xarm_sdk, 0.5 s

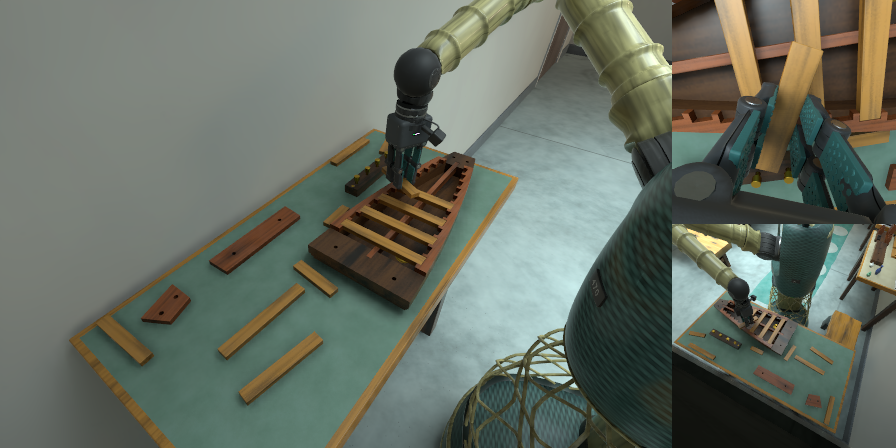R 552 -249 108, 1 1 -100, 72 69 2, 23. Base. Camera 492 467 587, 22 -71 -67, -96 -29 0
arm.set_servo_cartesian([552.1, -248.7, 108.4, 179.1, 0.0, 133.9])
arm.set_gripper_position(177)
base.move(0.0, 0.0, 0.0)

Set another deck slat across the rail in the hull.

arm.set_servo_cartesian([482.3, -309.3, 99.6, 179.9, 0.0, 155.9])
arm.set_gripper_position(10)
base.move(0.1, 0.0, 0.0)
